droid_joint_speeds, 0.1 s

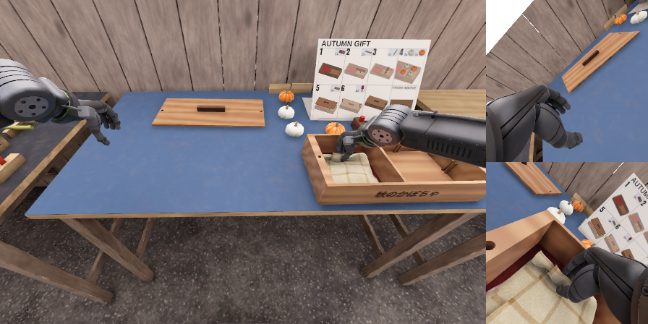R joints 106 58 -121 95 72 -45 46, 587 -313 41, -5 0 -100, 100 2 -5, 13, tips 13 27 104, 18 52 105, 4 52 105, -11 52 102, -23 53 92. L joints 126 73 -119 112 74 -59 44, 535 334 172, 8 -1 -100, -100 -1 -8, 44, tips 13 -11 105, 18 -67 105, 3 -68 105, -11 -68 102, -24 -70 92. Torso joints 611. Base. Head 0 46. Camera 134 0 483, 69 0 -72, 0 -100 0

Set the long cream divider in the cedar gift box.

[0.00, 0.00, 0.00, 0.00, 0.00, 0.00, 0.00, 0.73, 0.007, -0.026, 0.000, 0.000, 0.031, 0.005, 0.000, 0.021, 0.000, 0.000, 0.016, 0.000, -0.004, 0.029, 0.003, 0.00, 0.00, 0.00, 0.00, 0.00, 0.00, 0.00, 0.45, 0.000, 0.000, 0.000, 0.000, 0.000, 0.000, 0.000, 0.000, 0.000, 0.000, 0.000, 0.000, 0.000, 0.000, 0.000, 0.000, 0.000, 0.000, 0.00, 0.00, 0.00]
